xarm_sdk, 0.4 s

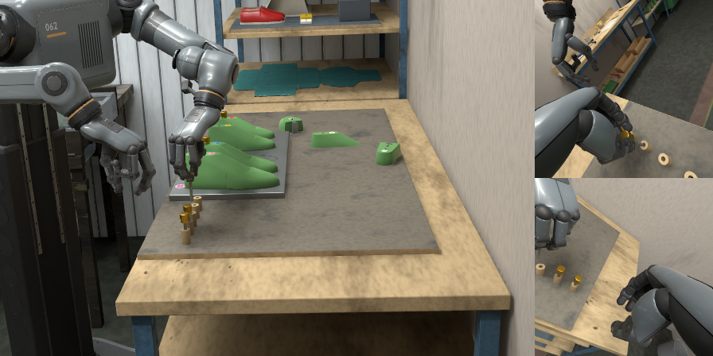R 561 -320 168, 0 0 -100, 94 35 0, 25, tips 17 26 123, 25 67 125, 6 67 124, -13 40 66. L 538 -117 129, 0 0 -100, 0 100 0, 9, tips 17 -33 123, 25 -58 124, 6 -58 125, -14 -42 56. Base. Camera 1518 -1314 634, -52 79 -32, 84 54 -4
right.set_servo_cartesian([561.2, -320.5, 168.5, 179.8, 0.1, 110.7])
right.set_gripper_position(220)
right.move_thumb(16.6, 25.9, 123.1)
right.move_index(25.4, 67.4, 124.6)
right.move_middle(5.6, 67.1, 124.3)
right.move_ring(-13.1, 40.0, 66.3)
left.set_servo_cartesian([538.0, -117.1, 129.3, 180.0, -0.2, 179.9])
left.set_gripper_position(77)
left.move_thumb(17.0, -33.0, 123.2)
left.move_index(24.5, -58.4, 124.5)
left.move_middle(5.6, -57.9, 124.7)
left.move_ring(-13.5, -42.5, 56.4)
base.move(0.0, 0.0, 0.0)

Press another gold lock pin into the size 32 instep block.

right.set_servo_cartesian([560.9, -319.8, 168.9, 179.8, 0.1, 110.7])
right.set_gripper_position(225)
right.move_thumb(16.6, 25.6, 122.9)
right.move_index(24.9, 68.0, 125.2)
right.move_middle(5.6, 67.0, 124.4)
right.move_ring(-13.3, 40.1, 65.6)
left.set_servo_cartesian([494.8, -46.0, 204.4, 180.2, -0.5, 179.9])
left.set_gripper_position(0)
left.move_thumb(18.0, -49.4, 117.8)
left.move_index(23.5, -49.8, 121.5)
left.move_middle(5.6, -49.4, 120.7)
left.move_ring(-13.4, -42.5, 56.4)
